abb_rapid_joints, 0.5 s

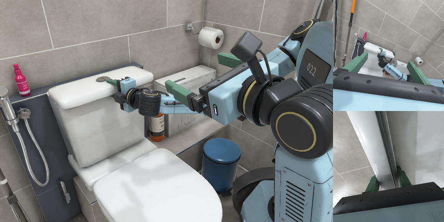R joints 46 -8 -24 56 -68 -65 -14, 702 -187 316, 78 -62 -6, -5 5 -100, 43. L joints 33 25 17 134 -97 83 8, 404 200 544, 59 -80 -7, -77 -59 23, 110. Torso joints 58. Camera 427 610 710, 8 -85 -52, -100 -9 0
T_ROB_R: MoveAbsJ [46.2,-8.4,-24.1,56.4,-68.5,-65.2,-14.3], vmax, fine, tool0;
T_ROB_R: g_MoveTo 42.9;
T_ROB_L: MoveAbsJ [33.1,24.8,17.5,134.2,-97.3,83.4,8.3], vmax, fine, tool0;
T_ROB_L: g_MoveTo 110.0;
Set_torso [57.9];

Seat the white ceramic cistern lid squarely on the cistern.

T_ROB_R: MoveAbsJ [46.2,-8.6,-23.7,56.8,-67.9,-65.3,-15.1], vmax, fine, tool0;
T_ROB_R: g_MoveTo 67.9;
T_ROB_L: MoveAbsJ [33.1,24.8,17.5,134.2,-97.2,83.4,8.4], vmax, fine, tool0;
